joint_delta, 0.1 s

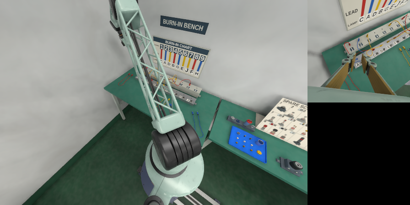R joints 33 56 61 -27 67 -75, 789 -660 1090, -25 -33 -91, -81 59 0, 26. Torso joints 224. Base. Camera 23 147 1648, 36 -52 -78, -82 -57 0

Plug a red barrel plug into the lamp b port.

R464506524411474517500 B500500500
